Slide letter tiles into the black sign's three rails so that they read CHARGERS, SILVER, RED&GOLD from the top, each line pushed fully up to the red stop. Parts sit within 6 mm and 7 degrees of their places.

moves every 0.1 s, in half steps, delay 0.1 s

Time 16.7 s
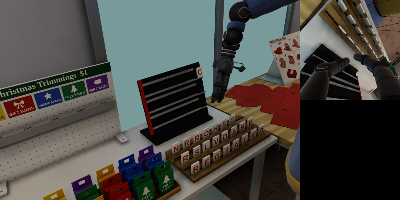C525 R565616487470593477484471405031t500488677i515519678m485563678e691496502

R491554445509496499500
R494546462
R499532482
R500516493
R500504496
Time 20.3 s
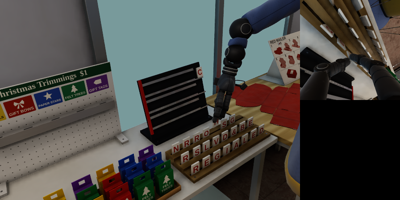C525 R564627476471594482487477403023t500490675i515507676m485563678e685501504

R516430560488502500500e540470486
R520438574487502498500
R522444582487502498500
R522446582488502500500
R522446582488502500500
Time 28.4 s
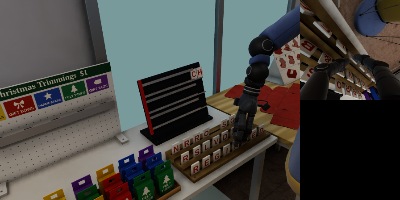C525 R578643452471594483488479403030t500488676i515519678m485563678e692510501

R501500495
hold
hold
Rt500504498i500490499
Ri500487497
Ri500489497
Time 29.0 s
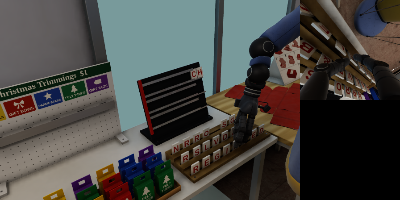C525 R578644451471594483488479403029t500489676i515517678m485563678e692511501

Rt500503499i500492497
Rt500504498i500488495
Rt500506497i500485493
Rt500508497i500482491
Rt500509497i500482491
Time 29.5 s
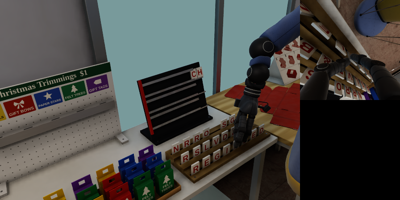C525 R578644451471594483488479403023t500490675i515509677m485563678e692511501

Rt500510497i500482490
hold
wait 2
R499476498
R499452498
R501428497e526466492
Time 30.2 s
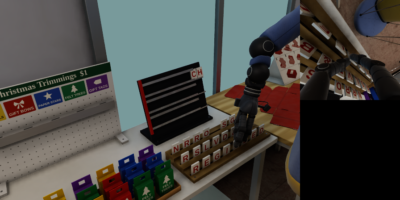C525 R578642451471594483488479403022t500491676i515508676m485563678e692510500

R498412501497500499500e527458491
R498412524493502500500e539460484
R499420551490502499500e542464481
R499434574490502499500
R500448588490502499500
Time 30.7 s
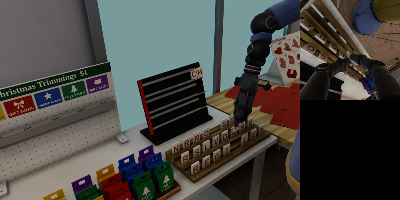C525 R578621457471593479487475404022t500491676i515508676m485563678e701500497

R500454592490502499500
R499456595491502501500
R500456592491502501500
R499456591492502498500e496482505
R500456592492502498500e488482507
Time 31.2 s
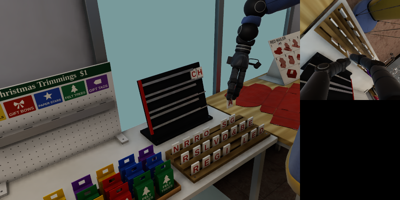C525 R578608482470591471485465407022t500491676i515508676m485563678e707496494

R500458592493502500500e485484506
R502458591493502500500e483486510
R500456592491502501500e473484513
R499456591492502498500
R498458593492502498500
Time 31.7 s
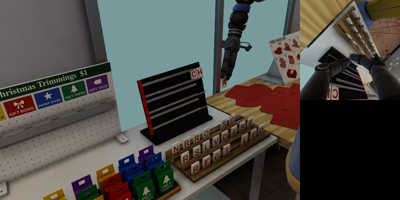C525 R579596508469588463484457411022t500491676i515508676m485563678e702491496

R489466594493502500500
R479478593493502500500
R469496582493500500500
R463510568495500499500e411494533
R468514544496502498500
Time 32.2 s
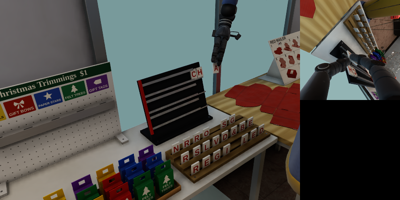C525 R575589534468584456483449416022t500491676i515508676m485563678e685487504

R477510527
R488506511
R496500500
hold
hold
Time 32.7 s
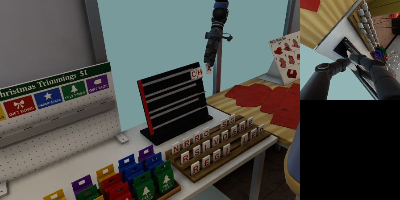C525 R570592542469583454481447417022t500491676i515508676m485563678e675487507

hold
hold
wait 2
R500496496
hold
hold
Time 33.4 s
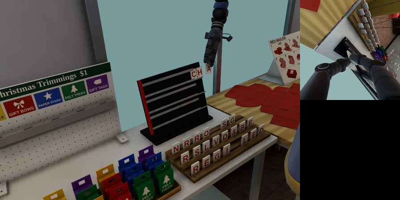C525 R569592542469583454481448417022t500491676i515508676m485563678e674487507

R490498490503504501500
R479498484505508501500
R472498479
R468496477501502502500
R468496477503506501500
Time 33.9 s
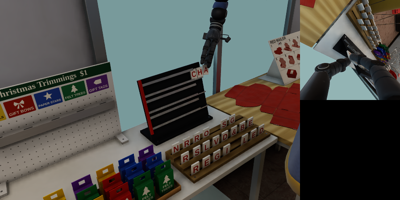C525 R564592539467584457479449416022t500491676i515508676m485563678e676488507

R474496478505512501500
R480496481505514501500
R487496485504514500500
R491498489504510500500
R496500493t500503497i500496498
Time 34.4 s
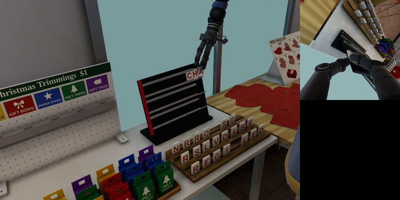C525 R559592535463586465470453417022t500491676i515508676m485563678e680490506

R498500497501502502500t500504496i500494498
Rt500505495i500492497
Rt500506496i500489496
R499498498t500508497i500487495
Rt500503500i500503499
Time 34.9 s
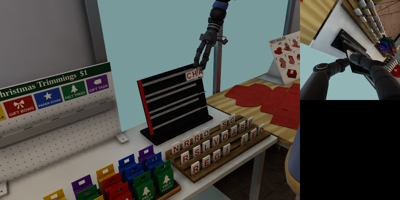C525 R558593535462586466469453417023t500490674i515509676m485563678e681491505

Rt500502503i500510500
Rt500501503i500510499
Rt500498504i500512501
Rt500493503i500515502
Rt500489502i500505502
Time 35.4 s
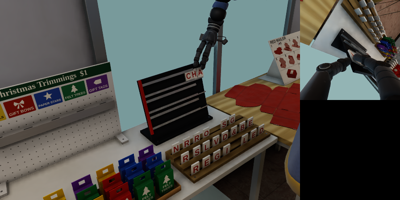C525 R558593535462586466469453417028t500491678i515521676m485563678e681491505

Rt500489500i500497501
Rt500499498i500493500
Rt500504498i500494501
Rt500506499
Rt500504499
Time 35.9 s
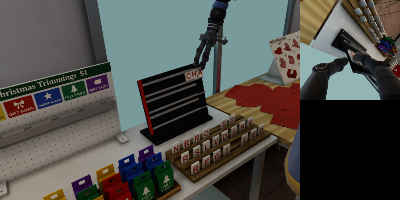C525 R558593535462586466469453417034t500485677i515520678m485563678e681491505

Ri500499500
hold
R502496499
R511496507
R523492512e503490498
R540478493502498499500e527486491
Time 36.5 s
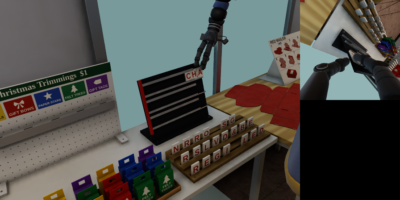C525 R560593537462586466469453417031t500488677i515519678m485563678e682491505

R551466464503496498500
R546470432506494499500
R529484410507494500500
R498510404506494499500
R472534408508492498500
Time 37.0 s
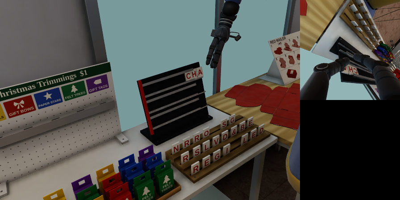C525 R570588522463588469472458414031t500488677i515519678m485563678e696489499

R459546413506492499500e479510508
R457548414506492499500
R459548413506492499500
R460546415507494500500
R459548413507494500500e459516517
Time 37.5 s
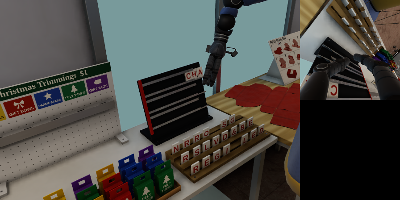C525 R559602499468591473478465409031t500488677i515519678m485563678e691492502

R458548416507494500500
R456548415509492499500
R458550416509492499500
R458548416507494500500e438526517
R461550416507494500500e433526516
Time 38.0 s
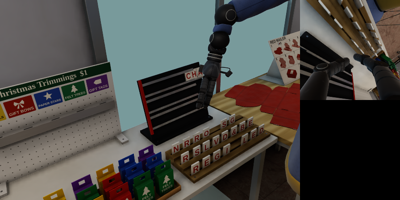C525 R547616476470593478483472405031t500488677i515519678m485563678e675498507

R466550425507494500500e434528513
R473550437506494499500e439530510
R482542460
R491532480
R498518489
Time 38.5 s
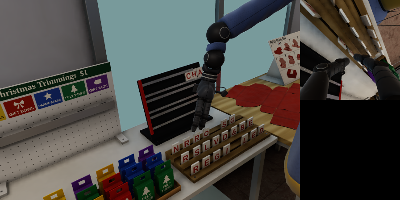C525 R539630461472594481487477403031t500488676i515519678m485563678e657505511

R500504496501500502500
hold
hold
R499512498503500501500
R501528497
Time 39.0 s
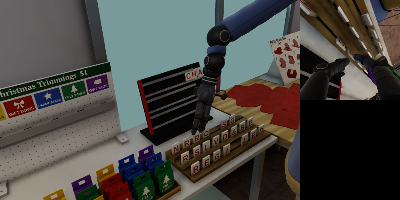C525 R539632460471594482488478403031t500488676i515519678m485563678e657507511

R501528495
R503518494
hold
hold
hold
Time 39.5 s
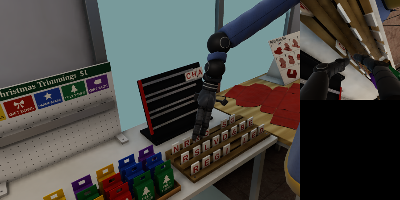C525 R540638460471594483488478403031t500488676i515519678m485563678e656511510

hold
Rt500505498i500490498
Ri500487497
hold
Ri500491497
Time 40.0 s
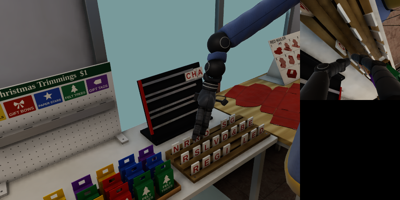C525 R539638460471594483488478403024t500491675i515511677m485563678e656511510

Rt500504498i500487495
Rt500506497i500484493
Rt500507496i500483492
Rt500509496i500482491
Rt500510496i500482490
hold
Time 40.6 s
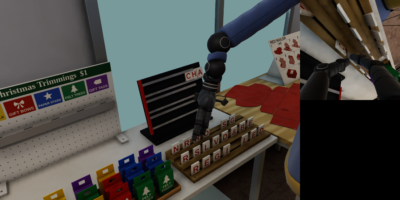C525 R540638460471594483488478403023t500490675i515508676m485563678e656511510

hold
R501476497
R500452500e513470502
R505426509500502500500
R513414523497502499500
R526420545493500500500
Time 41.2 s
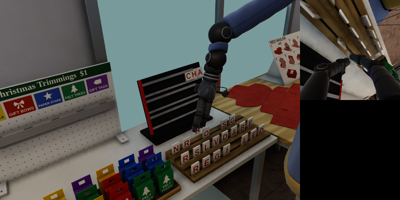C525 R541626461470594483487478403023t500490675i515508676m485563678e659505510

R537438569490500499500
R545450582488502500500e580470482
R545452587488502500500
R545454587490502499500
R546456584490502499500
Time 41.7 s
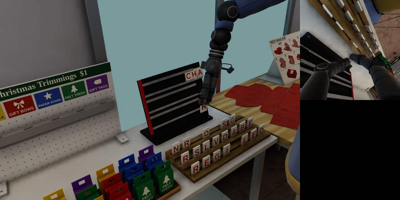C525 R552610482470592474486469406023t500490675i515508676m485563678e678496506

R546456584490502499500e547484485
R546456584490502499500e537482488
R547456586490502499500e528484489
R546456584490502499500e518486492
R544454585492502498500e510484497
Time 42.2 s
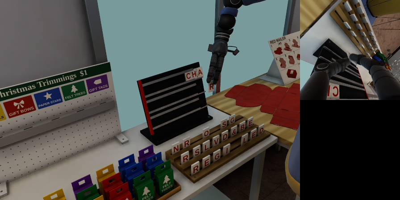C525 R565599506469589465484459410023t500490675i515508676m485563678e691492502

R543456586492502498500
R536462587490502499500
R525470592490502499500
R500488588492502498500
R478506577494500497500
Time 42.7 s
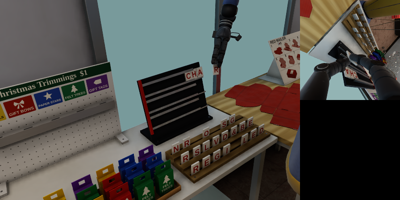C525 R575589531468585457482450415023t500490675i515508676m485563678e690488502

R468514553496500498500e418496526
R473514529
R485506511
hold
R500498496
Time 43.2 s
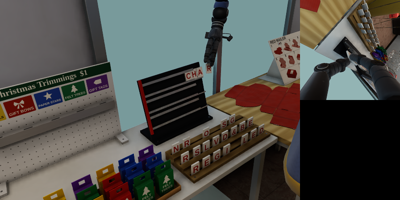C525 R570592542469583454481448417023t500490675i515508676m485563678e675487507

hold
hold
hold
R488498491500502500500
R479498484500504500500
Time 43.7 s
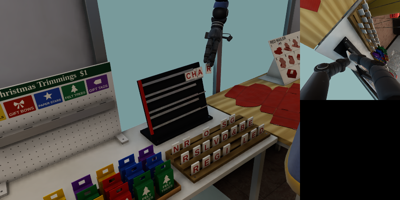C525 R569592542469584455481448417023t500490675i515508676m485563678e675487507

R472498479
R468496477501502502500
R471496478503506501500
R475496480504512500500
R480496481507514500500
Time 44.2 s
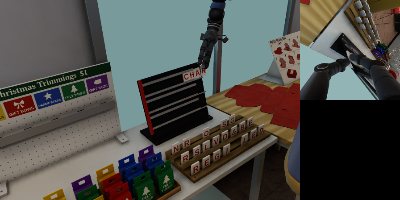C525 R561592537467584457477449417022t500490675i515508676m485563678e675489507

R486498483507514500500
R490498490503510501500
R494498494501506502500t500503499i500498499
Rt500505498i500497499
Rt500507497i500495498
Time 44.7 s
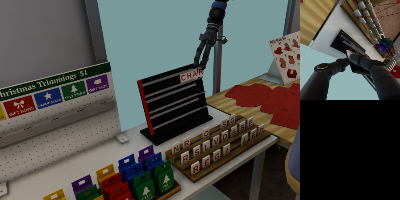C525 R558593535463586464470452418023t500490675i515509676m485563678e679491506

Rt500509497i500492497
R500498496i500490496
Rt500504499i500503498
Rt500500501i500509499
Rt500497502i500509499
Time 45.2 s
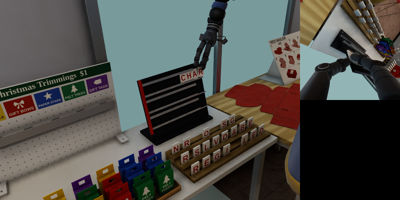C525 R558593535463585464470452418023t500492675i515512676m485563678e680491506

Rt500492503i500510499
Rt500489503i500507500
Rt500496501i500501502
Rt500501499i500497503
Rt500504498
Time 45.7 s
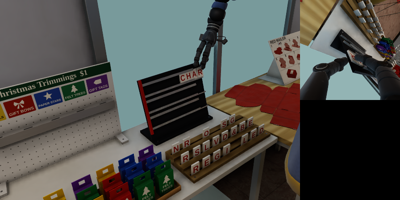C525 R558593535463585464470452418036t500484678i515522676m485563678e680491506

hold
hold
R508496507t500501500
R521492513
R540480498503498498500
